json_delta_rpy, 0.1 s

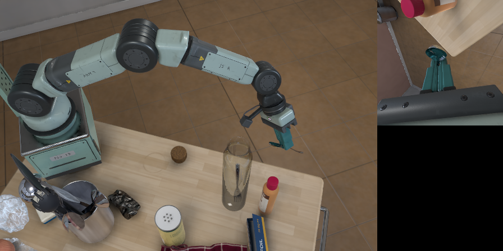R 640 -368 237, 20 -45 -87, -19 85 -49, 4. Camera 254 -817 1115, 13 57 -81, 95 -31 -7

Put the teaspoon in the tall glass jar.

{"arm": {"position": {"x": -5.0, "y": 0.2, "z": 12.8}, "rotation": {"roll": -0.9, "pitch": 2.8, "yaw": 2.9}, "grip": 0.01}}
